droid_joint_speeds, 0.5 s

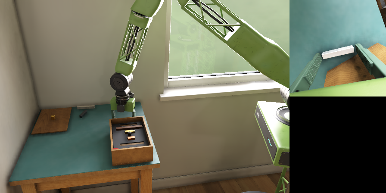R joints 2 50 111 0 19 88, 808 -26 17, 0 0 -100, -100 0 0, 90. Torso joints 669. Base. Camera 494 939 681, 19 -87 -45, -98 -21 0

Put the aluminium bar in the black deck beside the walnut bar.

[0.00, 0.00, 0.01, -0.03, -0.02, 0.03, 0.34, 0.000, 0.000, 0.000, 0.000]
